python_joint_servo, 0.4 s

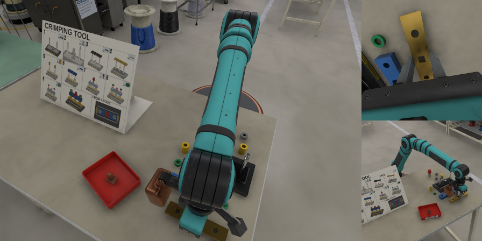R joints -12 28 70 0 82 99, 916 185 21, -1 0 -100, 100 5 -1, 34. Base. Camera 1091 219 564, -61 -31 -73, -48 88 3
arm.servo_j([-0.213, 0.493, 1.216, 0.000, 1.432, 1.736])
arm.gripper.move(0.034)
base.move(0.000, 0.000, 0.000)

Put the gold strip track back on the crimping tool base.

arm.servo_j([-0.233, 0.366, 1.275, 0.000, 1.499, 1.756])
arm.gripper.move(0.000)
